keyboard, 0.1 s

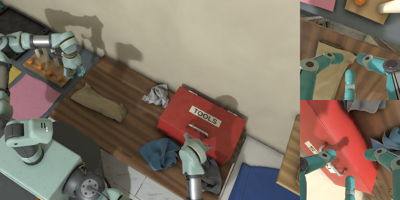R 297 1051 415, 27 84 48, -96 27 7, 55, tips 0 -34 147, 31 18 147, -32 18 147. L -273 1117 812, 0 100 0, -34 0 94, 26, tips 0 21 147, 18 -10 147, -19 -10 147. Base. Camera 1232, 9 85 52, 99 -10 0

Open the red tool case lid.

R> d10 f2 s1 i2 l1 x8 thumb 0 3 -1 index -4 -3 -2 middle 3 -2 -1
